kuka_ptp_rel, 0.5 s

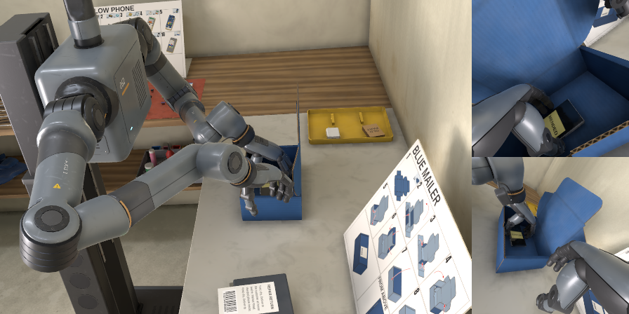R joints 8 82 -29 143 56 -43 18, 436 -158 918, 6 7 -100, 68 73 9, 55, tips 16 11 123, 27 82 125, 6 83 124, -16 83 121. L joints 12 33 -57 126 -7 -88 71, 435 54 823, 1 -3 -100, -100 -7 0, 61, tips 16 -8 124, 27 -85 125, 6 -85 125, -16 -85 121. Torso joints 642. Base. Camera 526 -1117 1686, -13 82 -55, 99 9 -10

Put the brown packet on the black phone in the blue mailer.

R: GRIP(55.4)
L: PTP_REL {A1 0.91, A2 -0.43, A3 1.36, A4 2.54, A5 1.35, A6 -3.25, A7 -1.36}
L: GRIP(62.3)
L: SET_thumb({thumb_x 0.9, thumb_y 0.0, thumb_z 0.0})
